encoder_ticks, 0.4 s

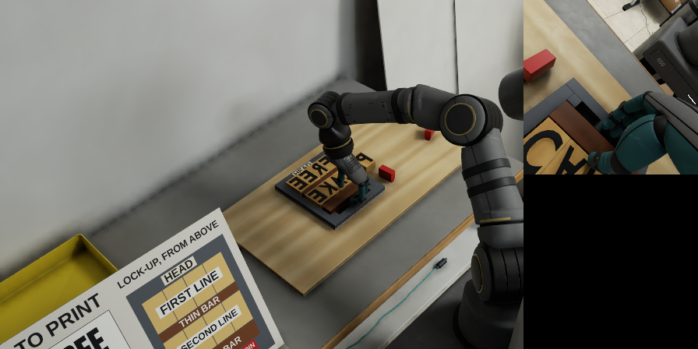R joints 41 49 51 81 -35 88 -166, 487 -75 49, 30 -1 -95, -95 -1 -30, 31, tips 13 18 105, 19 61 105, 3 62 105. Torso joints 522. Base. Camera -239 719 1082, 59 -45 -67, -67 -74 -9
2510,2605,2630,2968,1651,3048,154,31,13,18,105,19,61,105,3,62,105,522,0,0,2048

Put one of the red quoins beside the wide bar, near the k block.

2537,2652,2569,2796,1807,3151,390,25,13,22,104,18,58,105,4,60,105,522,0,0,2048
